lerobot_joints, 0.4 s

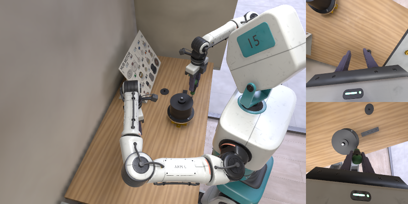R joints 130 40 -108 115 -59 86 76, 368 -152 234, 0 0 -100, -12 -99 0, 32. L joints 115 44 -99 97 109 -97 103, 460 220 227, 0 0 -100, -77 64 0, 50. Torso joints 373. Base. Camera 54 625 1052, 40 -52 -75, -82 -57 -4
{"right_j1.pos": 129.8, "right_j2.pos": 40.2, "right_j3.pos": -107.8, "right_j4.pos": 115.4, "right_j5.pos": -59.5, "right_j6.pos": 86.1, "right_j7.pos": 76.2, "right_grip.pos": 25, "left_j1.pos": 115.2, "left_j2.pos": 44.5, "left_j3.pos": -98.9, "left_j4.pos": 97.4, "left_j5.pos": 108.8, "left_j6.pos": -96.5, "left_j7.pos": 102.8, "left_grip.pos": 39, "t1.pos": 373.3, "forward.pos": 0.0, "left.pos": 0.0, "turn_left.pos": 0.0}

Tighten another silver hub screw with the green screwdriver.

{"right_j1.pos": 135.8, "right_j2.pos": 38.2, "right_j3.pos": -115.2, "right_j4.pos": 115.6, "right_j5.pos": -56.2, "right_j6.pos": 81.5, "right_j7.pos": 122.6, "right_grip.pos": 0, "left_j1.pos": 115.1, "left_j2.pos": 44.4, "left_j3.pos": -99.0, "left_j4.pos": 97.3, "left_j5.pos": 108.7, "left_j6.pos": -96.5, "left_j7.pos": 102.7, "left_grip.pos": 39, "t1.pos": 373.3, "forward.pos": 0.0, "left.pos": 0.0, "turn_left.pos": 0.0}
